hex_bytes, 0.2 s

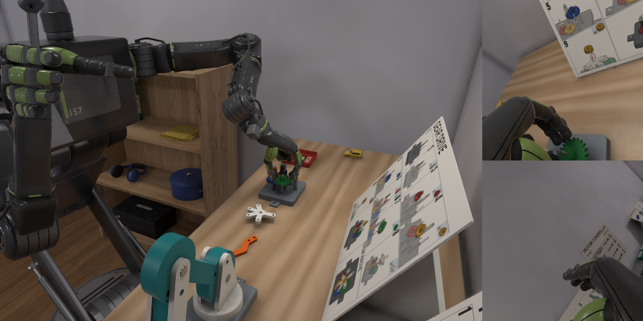R -160 63 366, 96 2 -28, -26 -23 -94, 96, tips 15 -12 123, 21 106 124, 4 106 125, -13 107 122, -28 104 102. L 107 416 785, 5 100 4, -99 5 -11, 34, tips 15 -22 124, 24 -71 125, 7 -72 126, -10 -41 62, -21 -39 56. Base. Camera 491, 0 43 90, 100 1 0

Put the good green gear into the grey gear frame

8008008008008008000008008008008008008008008008008008008008008008008007FC7FB800800800A418008008008008008008008008008017FF80F7FB7FF812800800800
